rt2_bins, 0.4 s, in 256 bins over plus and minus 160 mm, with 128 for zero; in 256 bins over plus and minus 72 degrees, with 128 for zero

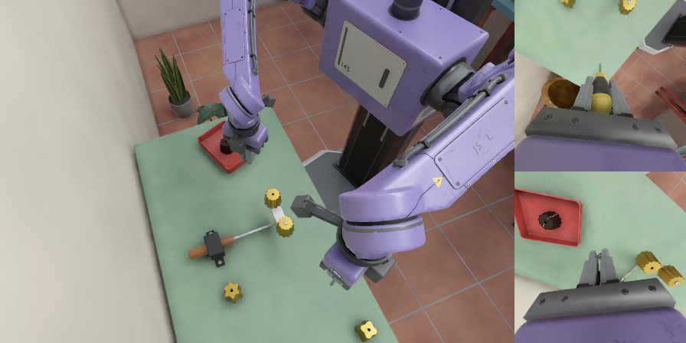R 488 -21 135, 0 -1 -100, -44 90 -1, 9. L 536 340 296, -2 1 -100, -99 -17 1, 28. Base. Camera 713 376 823, -27 -43 -86, -81 58 -3

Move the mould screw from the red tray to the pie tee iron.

0 132 192 143 129 128 143 235 128 128 128 128 128 128 255 128 128 128
